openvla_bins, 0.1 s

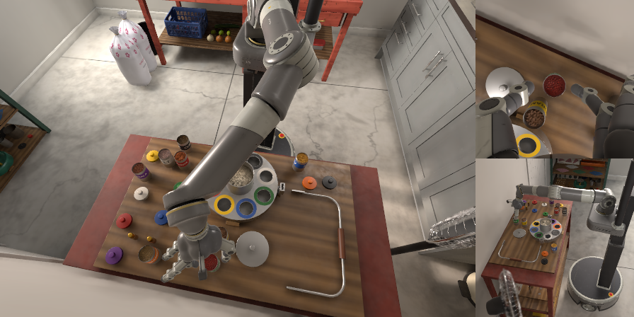R -88 304 643, 7 74 67, -98 16 -7, 67, tips 0 -50 176, 30 123 159, 0 40 178, -30 125 157. Base. Camera 834, -2 -50 -87

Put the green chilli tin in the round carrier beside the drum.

128 128 128 128 128 128 112 128 128 128 128 129 127 128 130 128 128 128 128 128 128 128
